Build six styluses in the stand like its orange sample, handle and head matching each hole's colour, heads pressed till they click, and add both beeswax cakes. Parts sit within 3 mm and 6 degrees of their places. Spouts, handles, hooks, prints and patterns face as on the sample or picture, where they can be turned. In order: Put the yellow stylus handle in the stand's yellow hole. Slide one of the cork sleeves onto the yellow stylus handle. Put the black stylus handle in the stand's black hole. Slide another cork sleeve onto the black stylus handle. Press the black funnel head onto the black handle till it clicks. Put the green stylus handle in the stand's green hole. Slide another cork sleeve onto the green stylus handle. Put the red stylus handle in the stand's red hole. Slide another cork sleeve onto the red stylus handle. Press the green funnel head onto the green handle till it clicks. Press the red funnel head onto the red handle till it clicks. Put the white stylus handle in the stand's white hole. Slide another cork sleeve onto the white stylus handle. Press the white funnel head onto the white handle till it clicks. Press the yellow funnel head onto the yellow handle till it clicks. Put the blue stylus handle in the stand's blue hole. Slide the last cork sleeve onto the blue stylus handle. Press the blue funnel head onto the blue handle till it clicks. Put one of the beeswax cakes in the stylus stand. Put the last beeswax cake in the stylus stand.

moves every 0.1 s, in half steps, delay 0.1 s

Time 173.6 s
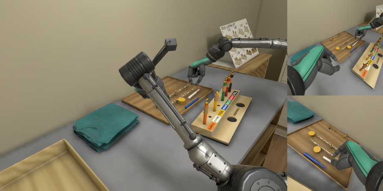C529 R555598458489597479413501550000t515536623i516558624m506544567r490541560l478540554e666560448 L509574383553582522539499408008t515470625i515437626m506457574r490460566l479460559e541584304

R501466455523472489500t500502501i500499501
R501468452523472489500t500504501
R501472449524472491500t500504500i500496500
R501474455521476493500t499505500i500496500
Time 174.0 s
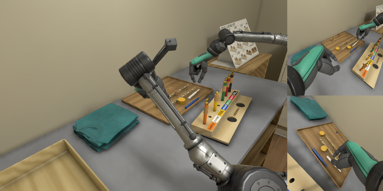C529 R555592450498600493406501533000t515537625i516558625m506544574r490540566l478539560e663557445 L509574383553582522539499408008t515470625i515437626m506457574r490460566l479460559e541584304

R500486475511486497500t499505499i500496500
Rt500504500i501496500
R501502501i500495500
Rt501505499i501496499r500500499l501500499
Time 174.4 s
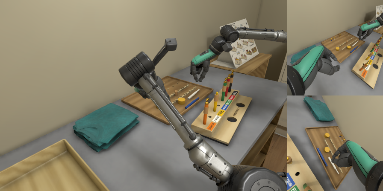C529 R556588445502600503403501522000t515542625i516555626m506544574r490540566l478539560e662554443 L509574383553582522539499408008t515470625i515437626m506457574r490460566l479460559e541584304

Rt501510497i501491497m500500497r500500497l501500497
Rt501507498i501494498r500500498l501500498
R500504506497504500500t500502499i500498499m500500498l500500499
R501510513496508501500t500493500i499505500m500500501r500500501l500500501
